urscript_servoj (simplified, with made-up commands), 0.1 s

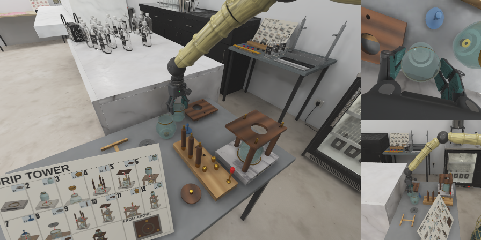R joints 99 34 19 59 -35 -45 21, 866 -563 852, 0 -1 -100, 44 90 -1, 77. Torso joints 818. Camera 480 78 1382, 39 -67 -64, -87 -50 0
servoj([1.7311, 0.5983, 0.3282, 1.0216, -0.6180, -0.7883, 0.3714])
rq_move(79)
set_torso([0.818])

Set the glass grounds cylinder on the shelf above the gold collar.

servoj([1.8331, 0.6265, 0.2946, 1.1366, -0.6635, -0.7809, 0.4178])
rq_move(101)
